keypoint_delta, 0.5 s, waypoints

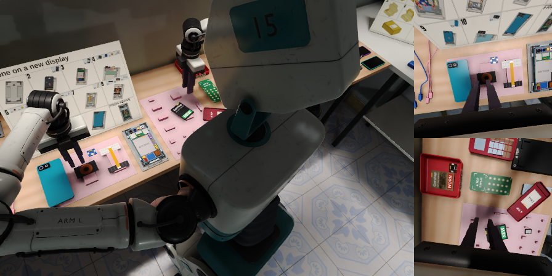R 13 774 800, 0 100 1, 53 1 -85, 27. L -318 765 428, 0 100 0, 85 0 53, 18. Base. Camera 1665, 10 81 58, 99 -12 0

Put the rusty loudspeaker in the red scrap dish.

R439500319500500499500500499 L500500500500500500500500500 B500500500
